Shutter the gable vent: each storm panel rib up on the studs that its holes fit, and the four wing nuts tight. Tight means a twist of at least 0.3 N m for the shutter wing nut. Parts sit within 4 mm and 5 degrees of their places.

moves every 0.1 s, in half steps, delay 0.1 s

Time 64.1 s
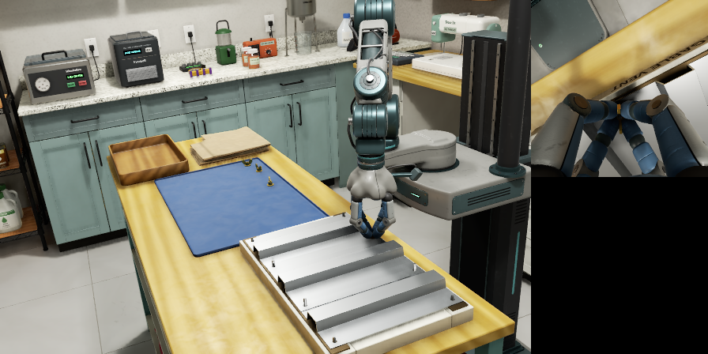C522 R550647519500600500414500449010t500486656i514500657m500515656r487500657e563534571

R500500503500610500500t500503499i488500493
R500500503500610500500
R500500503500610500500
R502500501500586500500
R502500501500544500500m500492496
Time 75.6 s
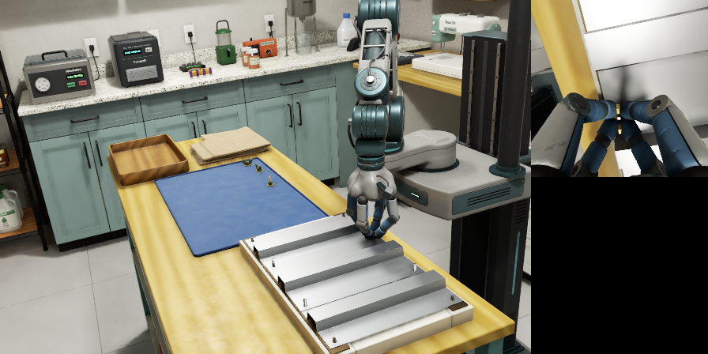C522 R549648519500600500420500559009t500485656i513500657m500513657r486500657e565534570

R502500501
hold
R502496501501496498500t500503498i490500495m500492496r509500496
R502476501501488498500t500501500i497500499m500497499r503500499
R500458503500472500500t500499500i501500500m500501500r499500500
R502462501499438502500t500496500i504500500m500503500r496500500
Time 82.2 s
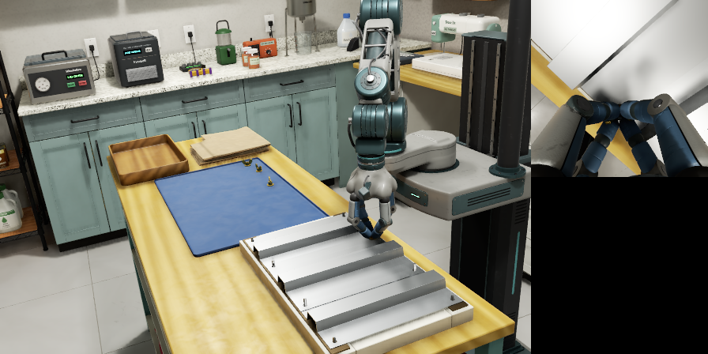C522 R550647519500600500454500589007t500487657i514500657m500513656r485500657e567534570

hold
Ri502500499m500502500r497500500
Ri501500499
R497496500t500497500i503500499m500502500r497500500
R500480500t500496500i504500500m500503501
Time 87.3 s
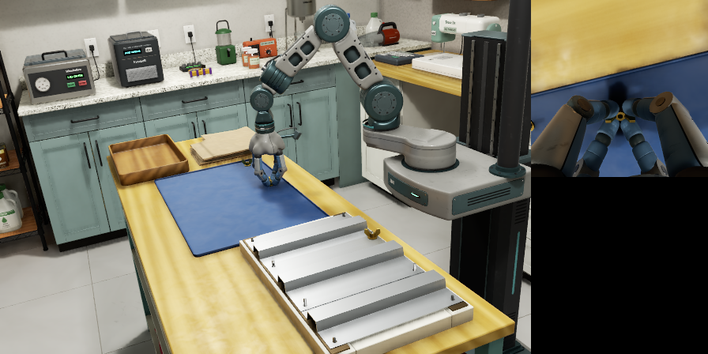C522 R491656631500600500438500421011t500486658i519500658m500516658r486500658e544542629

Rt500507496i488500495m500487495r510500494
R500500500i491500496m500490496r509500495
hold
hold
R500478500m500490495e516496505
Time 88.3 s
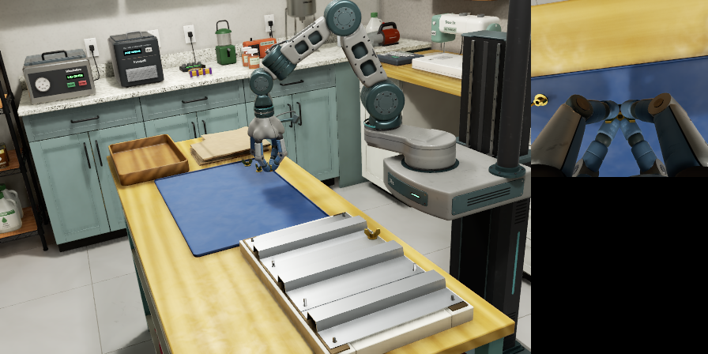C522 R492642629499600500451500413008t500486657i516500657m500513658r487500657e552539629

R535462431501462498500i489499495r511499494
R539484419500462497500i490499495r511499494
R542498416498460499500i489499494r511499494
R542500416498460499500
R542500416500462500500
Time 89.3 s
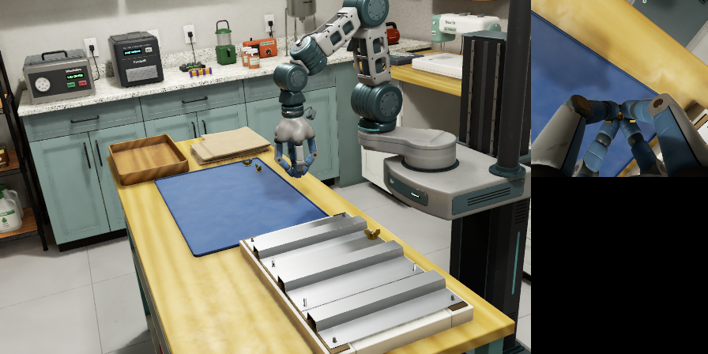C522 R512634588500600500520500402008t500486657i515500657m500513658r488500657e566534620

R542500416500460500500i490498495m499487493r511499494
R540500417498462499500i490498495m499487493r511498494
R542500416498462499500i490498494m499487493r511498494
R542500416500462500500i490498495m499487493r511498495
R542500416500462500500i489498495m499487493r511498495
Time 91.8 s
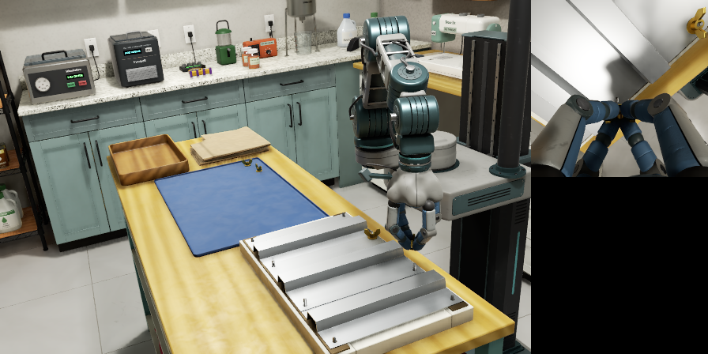C522 R564636482500600500593500536008t500486657i515500657m500513658r488500657e565545550

R502504497499494502500i490497495m498487493r511497494
Ri490497495m498487493r511497494
Rt500508496i490497495m498487493r511497494
Ri490497495m498487493r511497494
R500504500i490497495m498487493r511497494
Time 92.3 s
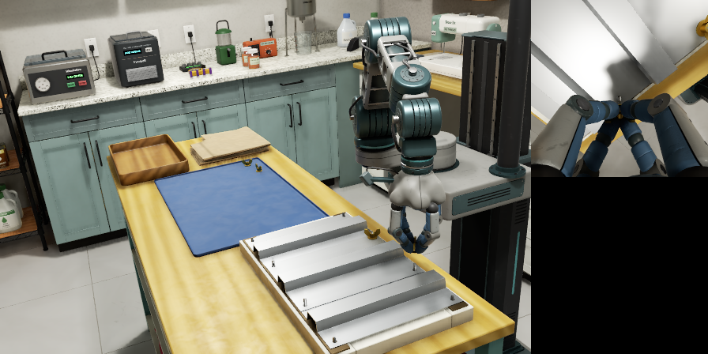C522 R564637482499600500591501541008t500486657i515500657m500513658r488500657e565545549

R500510500t500507496i490497495m498487493r511497494
R500518500i490497495m498487493r511497494
R500524500i490497495m498487493r511497494
R502524501i490497495m498487493r511497494
R500522500i490497495m498487493r511497494
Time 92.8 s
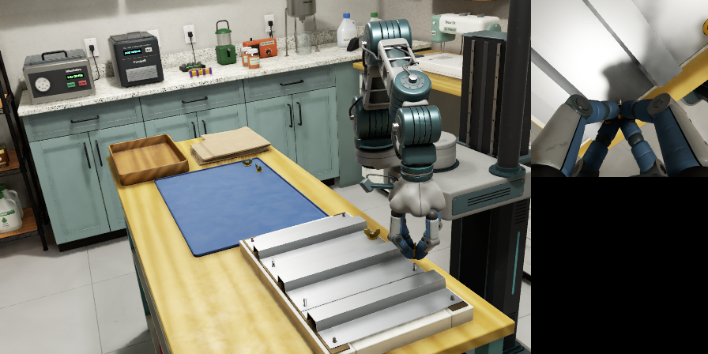C522 R564641482500600500591500541008t500486657i515500657m500513658r488500657e565546548

R500516500i490497495m498487493r511497494
R500512500i490497495m498487493r511497494
R500510500i490497495m498488493r511497494
R500510500t500507497i490497495m498488493r511497494
R500510500i490497495m498488493r511497494
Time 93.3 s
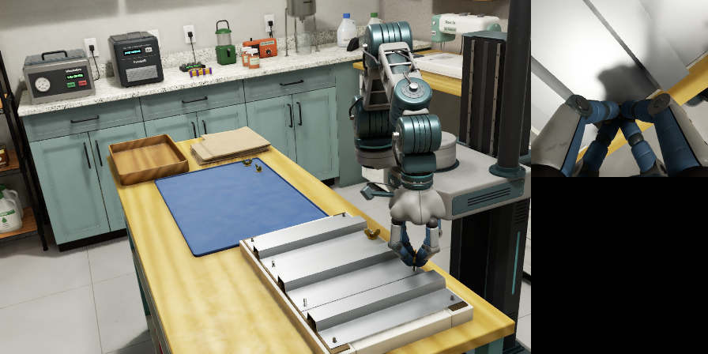C522 R564645482500600500591500541008t500486657i515500657m500513657r488500657e565548546

R500512500i490496495m498488494r511497494
R500510500i490496495m498488494r511497494
R499508502i490496495m498488494r511496494e498510503
Ri490496495m498488494r511496494
R500502503i490496495m498488494r511496494
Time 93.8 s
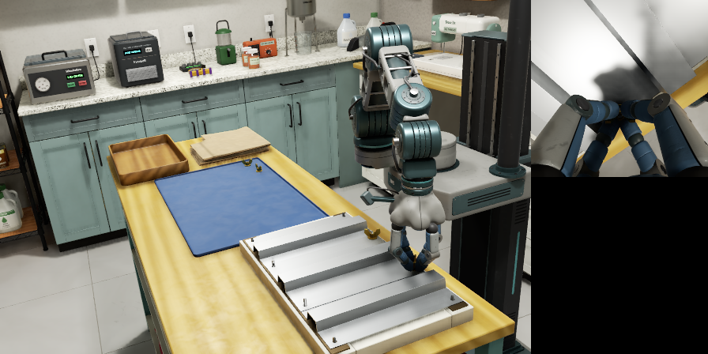C522 R564647481499600500591501541008t500486657i515500657m500513657r488500657e565549546

Rt500508496i490496495m498488494r511496494
Rt500507497i490496495m498488494r511496494
Ri490496495m498488494r511496494
R499502502501508498500i490496495m498488494r511496494
R499502502501546498500i490496495m498488494r511496494
R499502502500586500500i490496495m498488494r510496494
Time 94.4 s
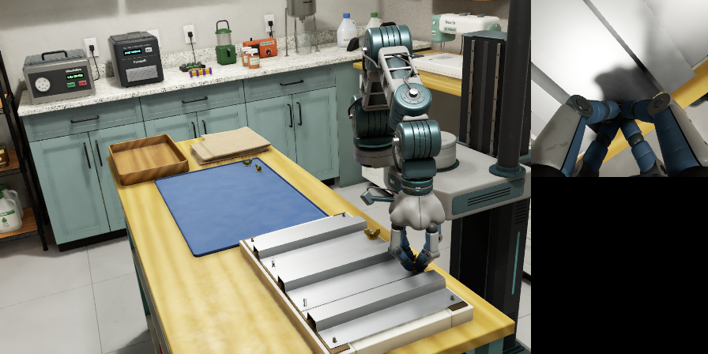C522 R564647481500600500592500539008t500486657i515500657m500513657r488500657e565549546

R500502503500608500500i490496495m498488494r510496494
R500502503500614500500i490496495m498488494r511496494
R502502501500614500500i491496495m498488494r512496494
R502502501500612500500i491496495m498488494r511496494
R502502501501612498500i491496495m498488494r511496494
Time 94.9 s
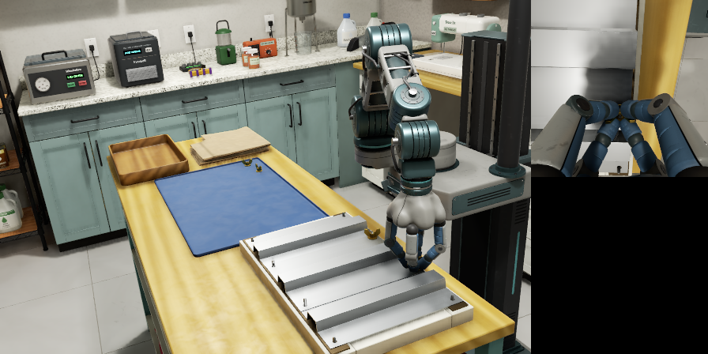C522 R564647481500600500588500452008t500486657i515500657m500513657r487500657e565548546

R502502501501612498500i491496495m498488494r511496494
R502502501500612500500i491496495m498488494r511496494
R502502501500612500500i491496496m498488494r511496495
R503502500500612500500i491496496m498488494r511496495e500504500
R503502500500612500500i491496496m498488494r511496495
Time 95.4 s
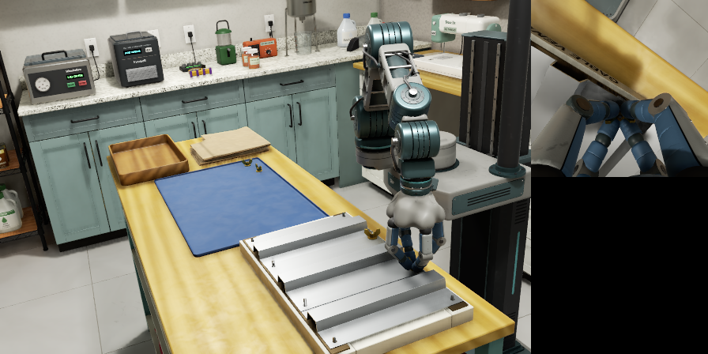C522 R564647482500600500507500400008t500486657i515500656m500513657r487500657e565547545

R503502500498612499500i491496496m498488494r511496494
R503502500498612499500i491496496m497488494r511496494
R503502500500612500500i491496496m497488494r511496495
R503502500500614500500i491496496m497488494r510496495
R501502498498614499500i491496496m497488494r510496495
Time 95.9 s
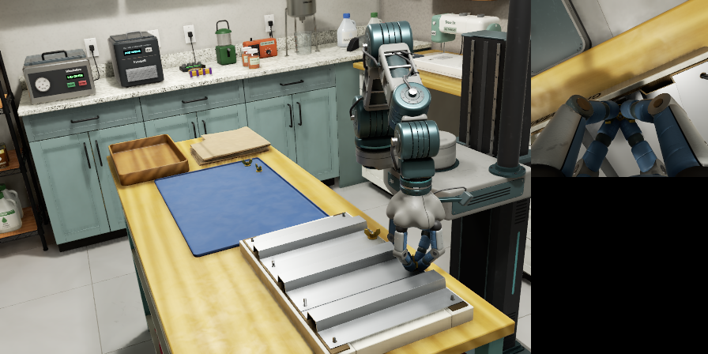C522 R564647482500600500419500441008t500486657i515500657m500513657r488500657e565547545

R501502498498612499500i491496496m497488494r511496494
R501502498500612500500t499507497i491496496m497488494r512496494
R501502498500606500500t499507496i491496495m497488494r511496494
R498502499500568500500t499507497i491496496m497488494r511496495
R498502499t499507497i491496495m497488494r510496494
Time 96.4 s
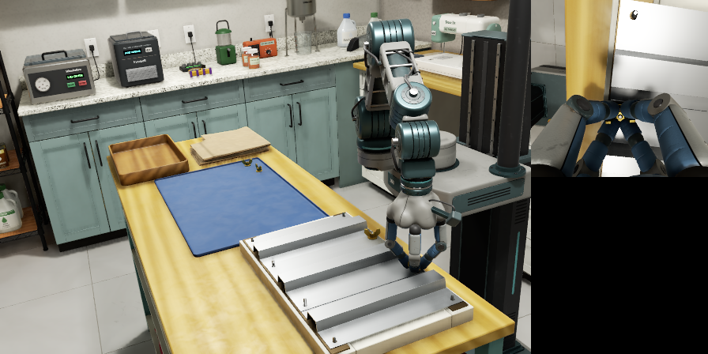C522 R564647482500600500407500536008t500486657i515500657m500513657r488500657e566546544

Rt499507497i491496495m497488494r511496494
Rt499507497i491496496m497488494r511496494
Rt499507497i491496496m497488494r510496495
R498488499500496500500t500503498i495498498m499494497r505498497
R498462499500484500500t500500499i500500499m500500499r499500500e498496519
R498454499498456499500t500498500i502500500m500502500r498500500
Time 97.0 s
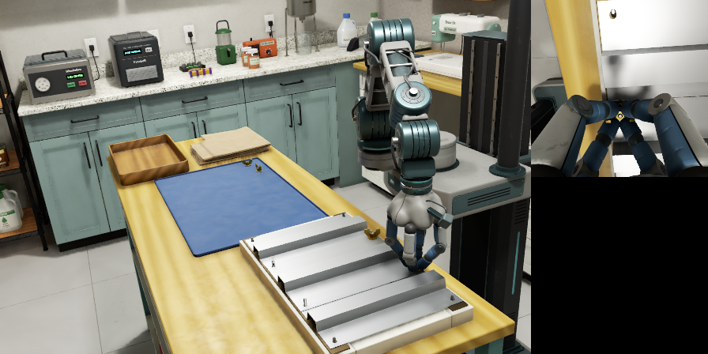C522 R564646482500600501410500544009t500486658i516500657m500514658r487500657e566546544

R500466500498420499500t500496500i505500500m500505500r496500500
R500492500500396500500t500493500i506500500m500507500r493500500
R501502498500388500500t500495500i503500500m500506500
R500500500500386500500t500497500
R500500500500384500500i501500501
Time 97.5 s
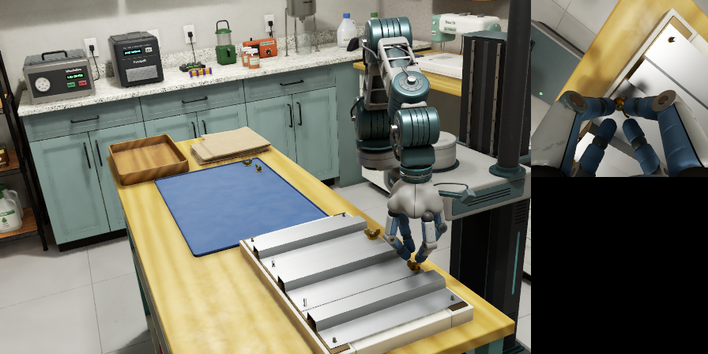C522 R564641482500600500406500467021t500480657i520500657m500520657r481500657e565545547

R501500498500384500500
R502500501500386500500
R500500503500386500500r499500500
R500500500500386500500
R498500499500386500500
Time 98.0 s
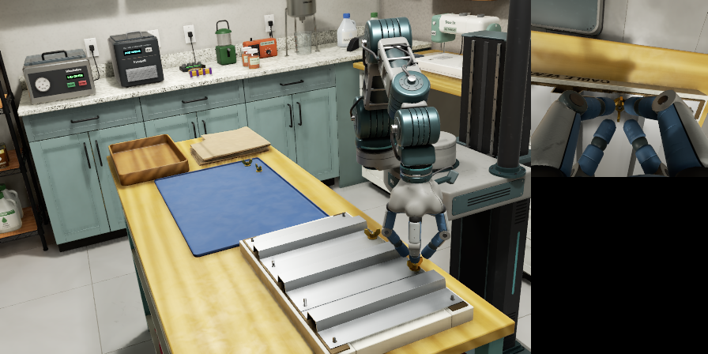C522 R564641482500600500481500402022t500479657i521500657m500521657r480500657e565545547

R500500500500386500500
R499500502500386500500
R500500500499386502500e499508504
R500500500499386502500
R502500501500386500500
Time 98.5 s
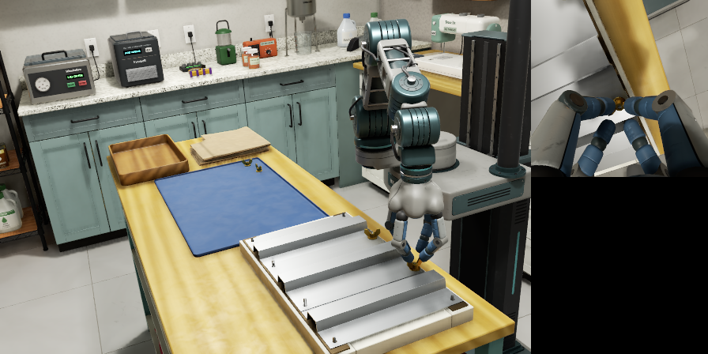C522 R564641482500600500574500433022t500479657i521500657m500521657r479500657e565546548

R500500500500386500500
R500500500500386500500
R499498502500386500500
R500500500500386500500
R500500500500386500500
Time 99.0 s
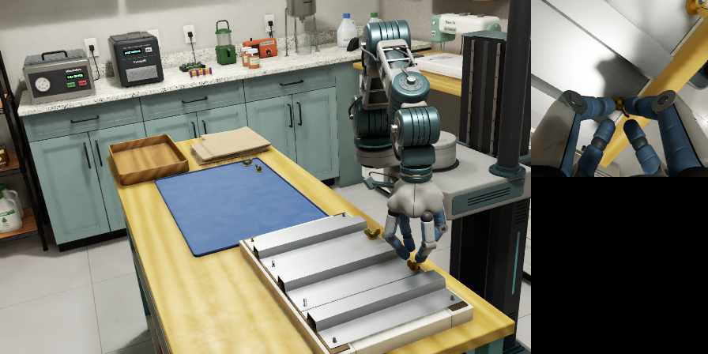C522 R564641482500600500595500530022t500479657i521500657m500521657r479500657e565547548

R500500500499386502500
R500512500499402502500
R500532500500430500500
R500538500500484500500t500505500i495500500m500496500r504500500
R500522500500550500500e498512499
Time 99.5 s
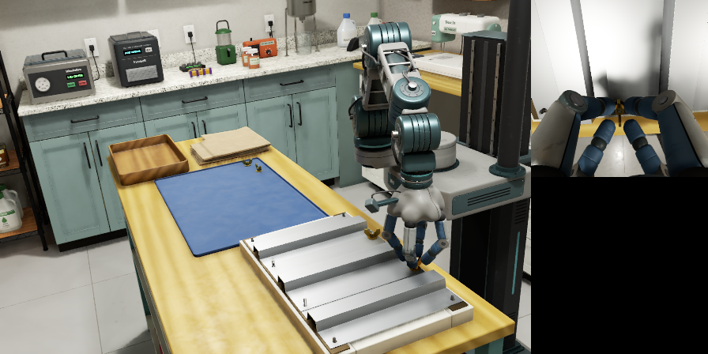C522 R564645482500600500544500590022t500479657i521500657m500521657r479500657e565548547

R500504500500594500500t500505500i495500500m500496500r504500500
R499500502500610500500t500501500i495500500m500501500r504500500
R500500500500612500500i495500500m500501500r504500501
R502500501500610500500i495500500r504500501
R502500501500610500500i500500499r505500500
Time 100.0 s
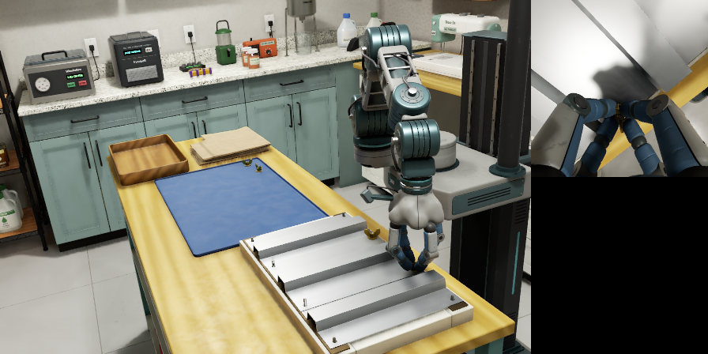C522 R564647482500600500597500526017t500483658i515500658m500519658r485500658e565549546

R500500500500610500500t500503499i497500498m500498499r502500498
R500500500500610500500t500506497i492500496m500493497r507500496
R500500503500612500500t500508496i487500494m500489495r510500494
R500500500500612500500t500509495i486500493m500488494r512500493
R500500500500610500500t500507496m500490495r512500493e500504497
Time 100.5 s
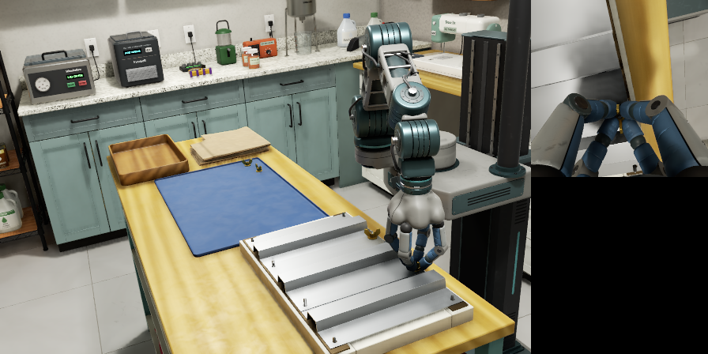C522 R564647482500600500574500432012t500485657i513500657m500516656r486500657e565548546

R500500500500610500500t500507497
R500498500500610500500m500492496
R500498500500610500500r512500494
R500500500500610500500t500506497
R500500500500612500500
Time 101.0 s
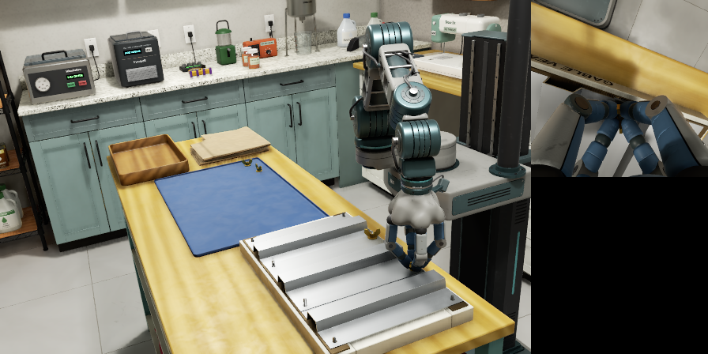C522 R564647482500600500484500401011t500486657i513500657m500515656r487500657e565548545

R498500499500612500500
R498500499498610499500e497502500
R499500502498610499500
R499500502500610500500
R500500500500610500500
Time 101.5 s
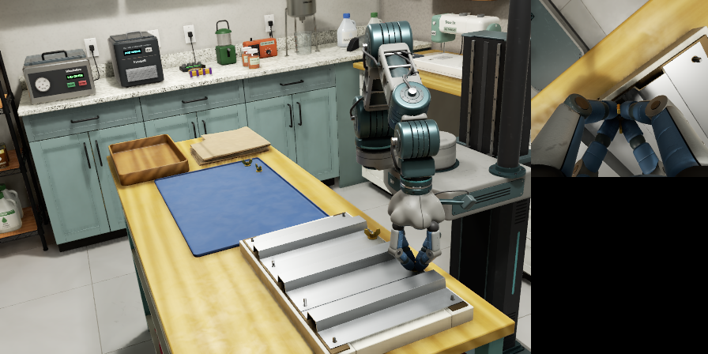C522 R564647482500600500408500460010t500486657i513500657m500515656r487500657e565547545

R499500502500612500500
R499500502500612500500
R499500502500586500500
R499500502500544500500
hold
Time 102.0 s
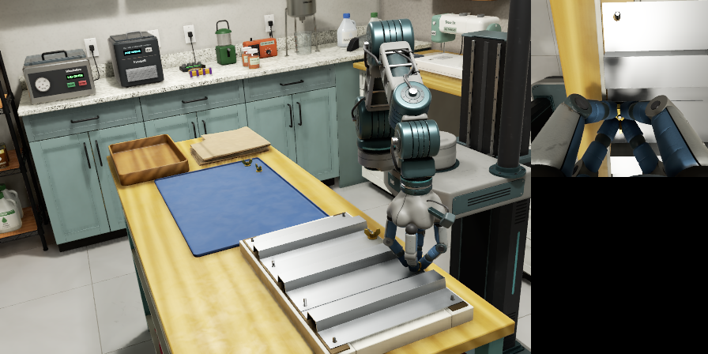C522 R564647482500600500411500545010t500486657i513500657m500515656r487500657e565546545

Ri487499493m500493497r512499494
hold
R499496502500498500500t500504498i490499495m500495498r509499496
R499478502500488500500t500501499i497500498m500498499r503500498
R499460502500472500500t500499500i501500500m500501500r499500500
R500462500500438500500t500497500i504500500m500504500r496500500
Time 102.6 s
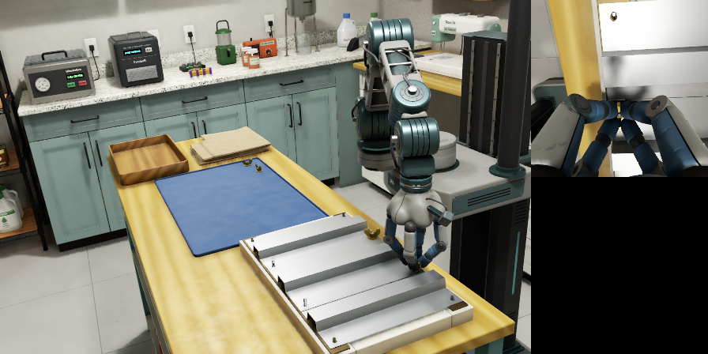C522 R564645482500600500409500542010t500486657i513500657m500515656r487500657e565546545

R500482500500406500500t500495500i505500500m500505500r495500500e497504508
R501500498500388500500t500495501i507500501m500503501r494500501
R502500501500384500500i505500500m500502501r495500501
R502500501500386500500t500498501m500502501
R500500500500386500500
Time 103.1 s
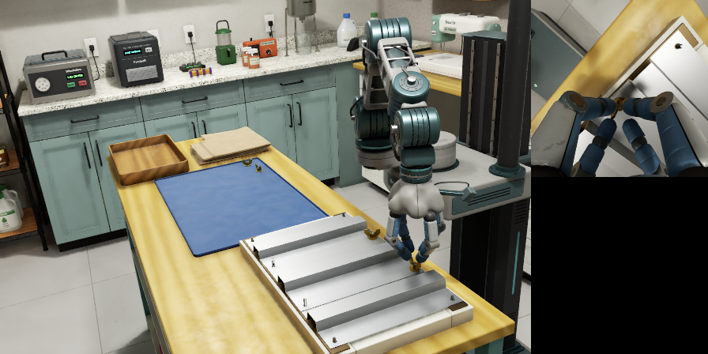C522 R564641482500600500410500457020t500480657i520500658m500519657r481500657e565545547

R500500500500386500500i501500500
R500500500500386500500
R500500500500386500500
R500500500500386500500
R500500500500384500500
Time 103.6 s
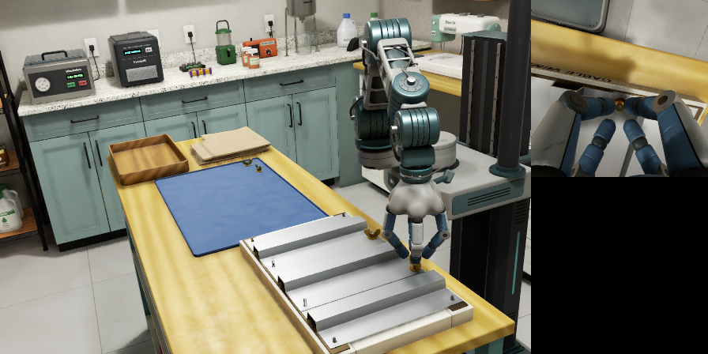C522 R564641482500600500490500400022t500480657i521500657m500521657r480500658e565546547

R500500500499384502500
R500500500499386502500e499508507
R500500500500386500500
R499500502502386501500
R500500500500386500500
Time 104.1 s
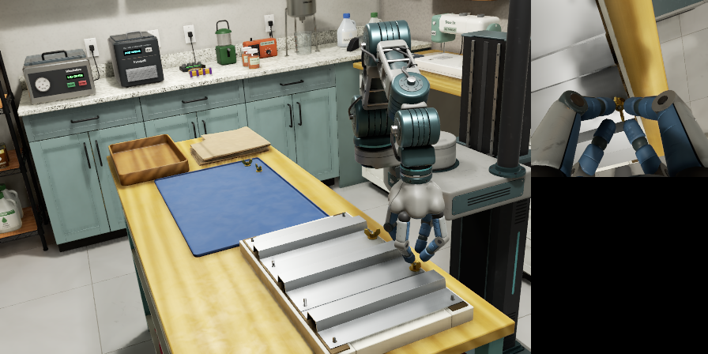C522 R564641482500600500581500441022t500480657i521500657m500521657r480500658e565547548

R502500501500386500500
R499500502500386500500
R500500500500386500500
R500500500500386500500
R500498500500386500500
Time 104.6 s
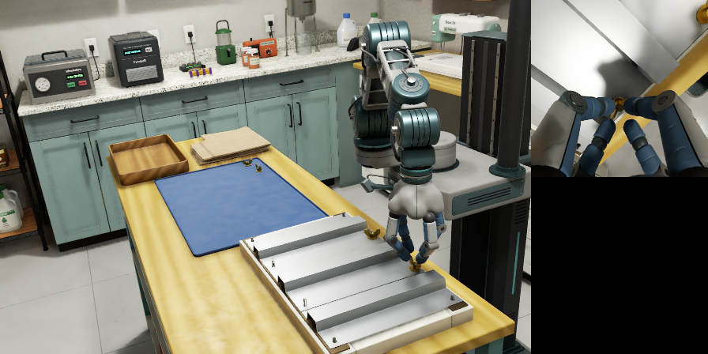C522 R564641482500600500592500539022t500480657i521500657m500521657r480500658e565547548

R500502500499390502500
R500522500499416502500
R502540501500454500500t500505500i495500500m500496500r505500500
R500532500500518500500
R500512500500576500500t500505500m500496500r506500500e498510499
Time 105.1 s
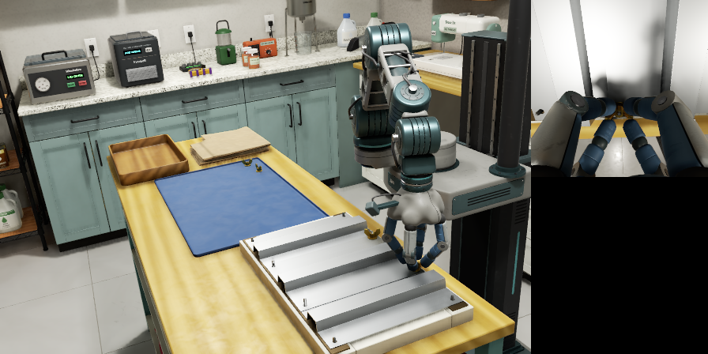C522 R564646482500600500546500589019t500482658i519500657m500519657r481500658e565549547

R500500500500606500500t500505500m500495500r503500500
R499500502500610500500t500505500i500500499r500500499
R500500500500610500500t500500499m500495500
R500500500500610500500t500502499i498500499m500499500r504500499
R500500500500612500500t500505497i493500497m500495497r509500497
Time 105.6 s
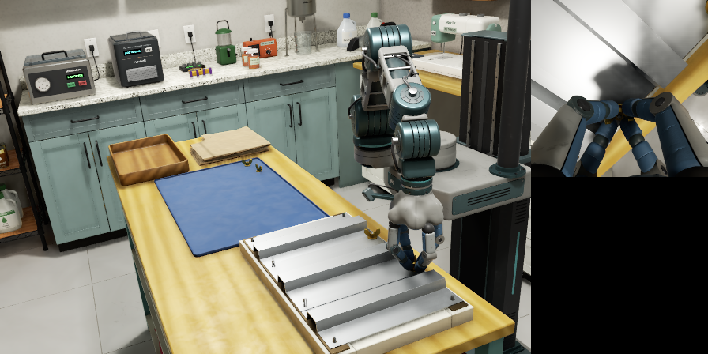C522 R564647482500600500599500516010t500485658i518500657m500514658r482500658e565549546

R500500500500612500500t500509497i488500496m500491495r513500495
R500500500500610500500t500510495i487500494m500488493r514500493
R500500500500610500500
R500500500500610500500i490500495
R500500500500610500500t500508496e499504502
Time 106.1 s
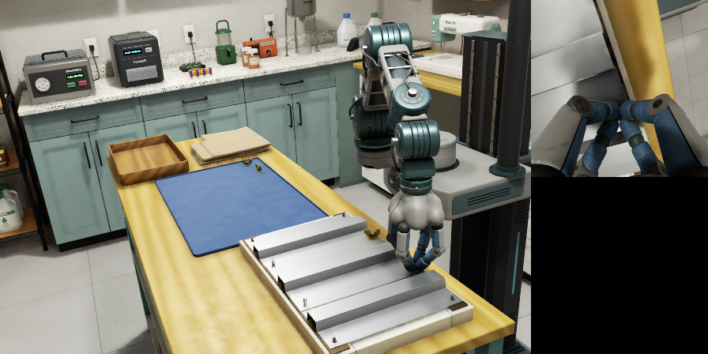C522 R564647482500600500567500426007t500487657i514500657m500513657r486500658e565548546

R500500500500610500500
R500500500500610500500
R500500500500612500500
R500500500500612500500
R500500500500610500500
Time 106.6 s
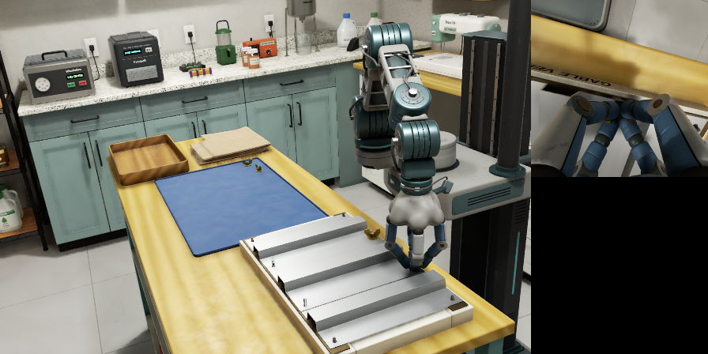C522 R564647482500600500474500404007t500487657i514500657m500513657r486500658e565548545

R500500500500610500500
R500500500500610500500
R500500500500610500500
R500500500500610500500
R500500500499612502500e500504503
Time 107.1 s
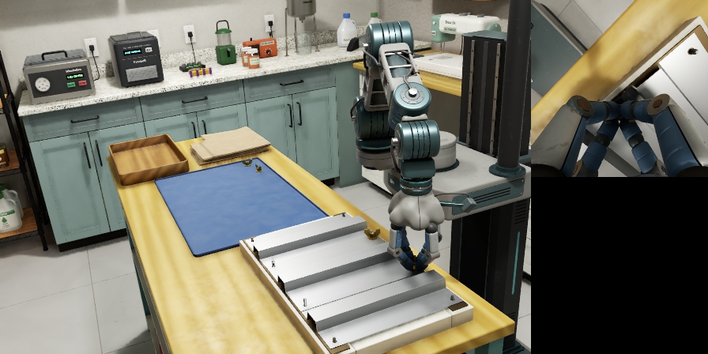C522 R564647482500600500405500470007t500487657i514500657m500513657r486500657e565547545

R500500500499612502500
R499500502500604500500
R499500502500566500500
R499500502
R499500502500504500500
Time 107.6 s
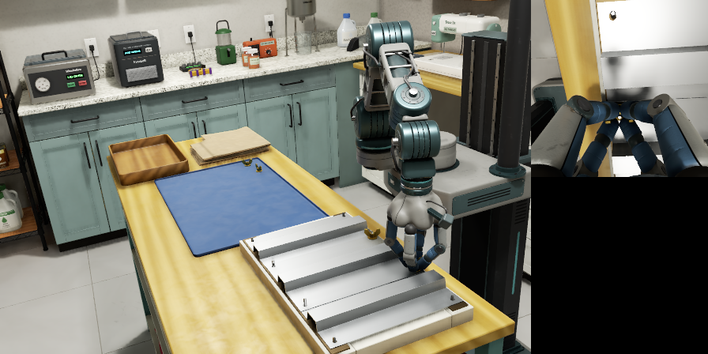C522 R564647482500600500412500547007t500487657i514500657m500513657r486500657e565547545

hold
hold
R499478502500488500500t500504498i496500498m500494497r506500497
R500460500500472500500t500501500i499500500m500501500r499500500
R500462500498438499500t500498500i502500500m500503500r497500500
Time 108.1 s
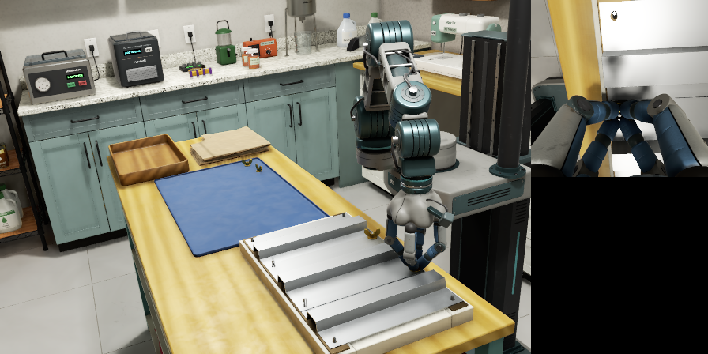C522 R564645482500600501409500542007t500487658i514500657m500513656r487500657e565547545

R502476501498406499500t500496500i505500500m500505500r495500500
R500498500500388500500t500492500m500506501r493500500
R501502498502386501500i505500500m500505501
R500500500500386500500i503500501m500504501
R499500502500386500500
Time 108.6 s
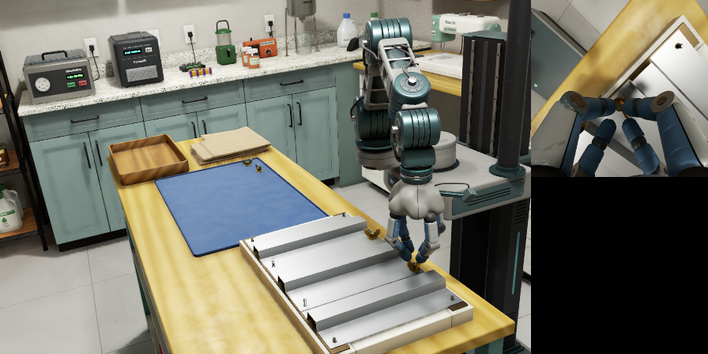C522 R564641482500600500410500457020t500480657i519500657m500519657r480500657e565546547

R499502502500386500500
R500500500500386500500
R500500500500386500500
R500500500500386500500
R500500500500384500500e498508503
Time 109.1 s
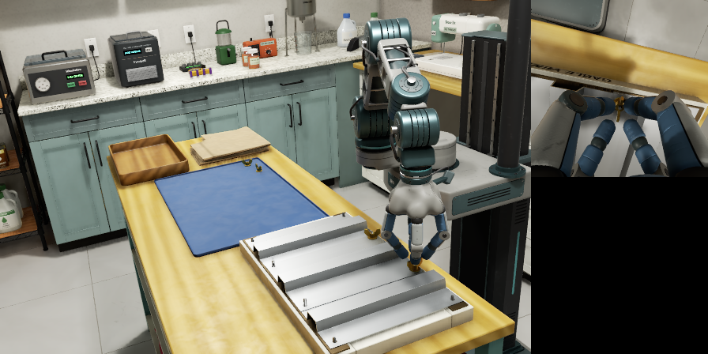C522 R564642482500600500490500400022t500479657i521500658m500521657r479500657e565546547

R500500500500384500500
R500500500500386500500
R501500498500386500500
R500500500500386500500
R499498502499386502500
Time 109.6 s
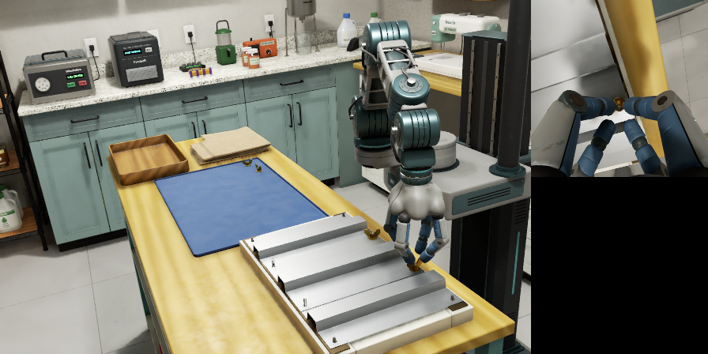C522 R564642482500600500581500441022t500479657i521500658m500521658r479500657e565547547

R500498500499386502500
R502500501500386500500
R500500500500386500500
R499500502500386500500
R500500500500386500500e499506504
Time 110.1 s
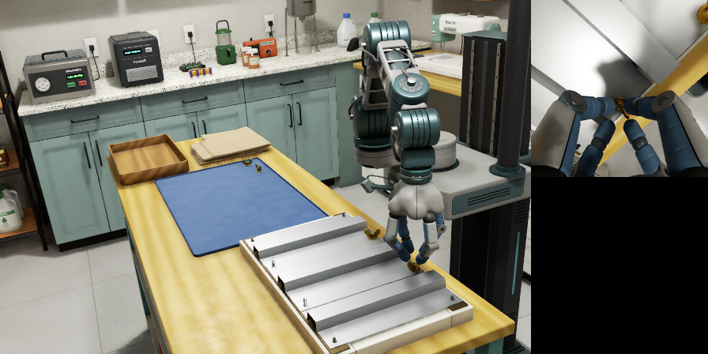C522 R564641482500600500592500539022t500479657i521500658m500521658r479500657e565547548

R500504500500390500500
R500522500500416500500
R500538500500454500500t500505500i495500500m500495500r504500500
R500532500500518500500
R500512500499576502500i494500500m500495500r504500500
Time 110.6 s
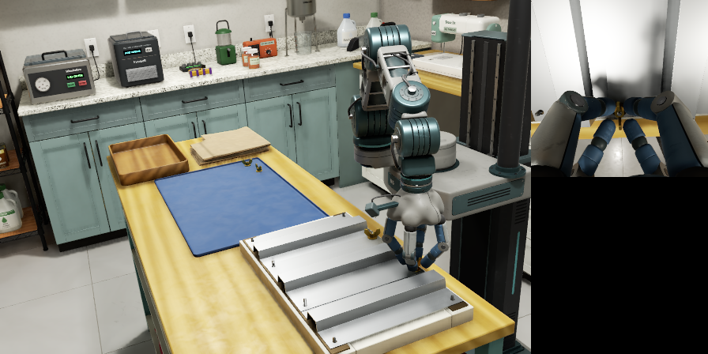C522 R564647482500600501546499589018t500482657i519500658m500519658r480500657e565549547

R500500500499606502500t500499500i494500500r504500500
R500500500500610500500t500499500i494500500m500500499r504500501
R500502500500610500500i497500500r504500501e499504504
R500502500500610500500i500500499r505500500
R500502500500612500500t500501500i495500498m500497499r502500499
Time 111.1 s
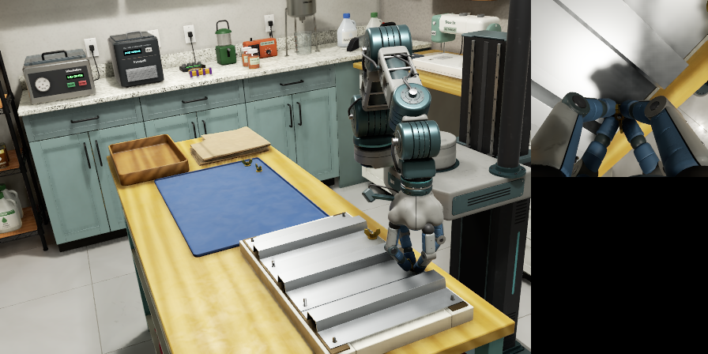C522 R564647482500600500599500516017t500482658i514500659m500518657r485500658e565549546

R500502500500612500500t500505498i490500496m500492497r507500496
R499500502500610500500t500507496i486500493m500488494r511500493
R499500502500610500500t500508496i485500492m500487494r513500493
R500500500500610500500i485500492m500489495
R500500500500610500500
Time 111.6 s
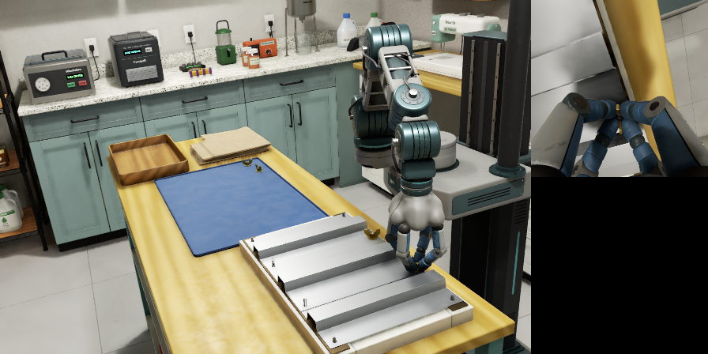C522 R564647482500600500567500426011t500485656i513500658m500515656r486500657e565549546

R500500500500610500500
R500500500500612500500
R500500500498612499500
R499500502498610499500e497502500
R499500502500610500500
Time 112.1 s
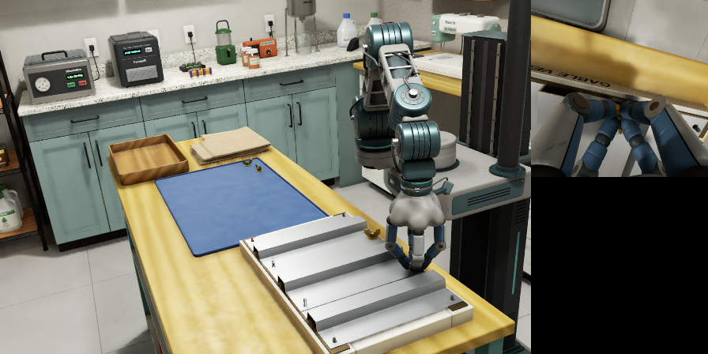C522 R564647482500600500473500404011t500485656i513500658m500514657r486500657e565548545

R499500502500610500500
R499500502500610500500r513500493
R499500502500610500500
R499500502500612500500t500505498m500491496
R499500502500612500500e499502502
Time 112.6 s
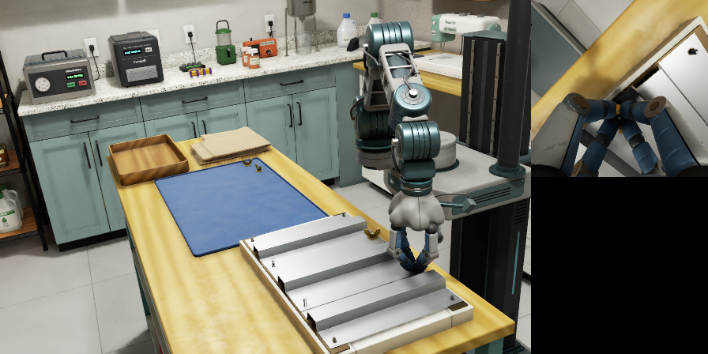C522 R564647482500600500405500470011t500485656i513500658m500514657r486500657e565547545

R500500503500610500500
R500500503500602500500
R502500501500566500500
R502500501500526500500
hold
